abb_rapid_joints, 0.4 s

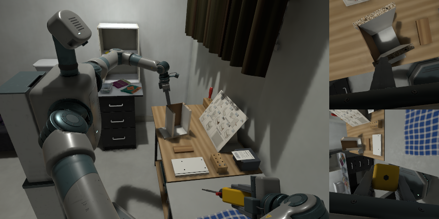R joints 57 65 -35 86 -61 98 -148, 569 -407 394, 0 72 -69, -15 -69 -71, 42. L joints 76 79 -82 115 -101 76 32, 530 476 242, 20 -2 -98, -9 -100 0, 0. Torso joints 757. Base. Camera 272 -763 909, 16 85 -50, 99 -16 4
T_ROB_R: MoveAbsJ [56.5,65.2,-34.8,85.9,-60.9,97.8,-148.3], vmax, fine, tool0;
T_ROB_R: g_MoveTo 41.8;
T_ROB_L: MoveAbsJ [76.3,78.6,-81.6,114.9,-100.8,76.4,32.0], vmax, fine, tool0;
T_ROB_L: g_MoveTo 0.0;
Set_torso [756.8];
Set_base [0.0,0.0,0.0];

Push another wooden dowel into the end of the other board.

T_ROB_R: MoveAbsJ [56.8,65.0,-34.9,85.6,-61.0,98.0,-148.2], vmax, fine, tool0;
T_ROB_R: g_MoveTo 31.8;
T_ROB_L: MoveAbsJ [74.9,78.4,-82.2,114.5,-102.0,74.8,32.2], vmax, fine, tool0;
